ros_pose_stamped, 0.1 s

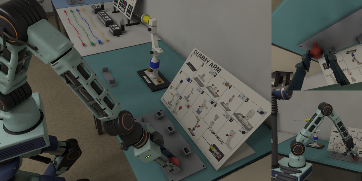R 490 -383 47, 59 -21 -78, 34 94 0, 37. Base. Camera 203 -707 716, 32 70 -64, 91 -41 0
pose: {position: {x: 0.4901, y: -0.3834, z: 0.0471}, orientation: {x: 0.161, y: 0.929, z: -0.058, w: 0.329}}
gripper: {position: 0.0373}
base: {forward: 0.0000, left: 0.0000, turn_left: 0.000}

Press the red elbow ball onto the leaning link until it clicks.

pose: {position: {x: 0.4908, y: -0.3821, z: 0.0618}, orientation: {x: 0.159, y: 0.929, z: -0.057, w: 0.329}}
gripper: {position: 0.0300}
base: {forward: 0.0001, left: 0.0001, turn_left: 0.000}
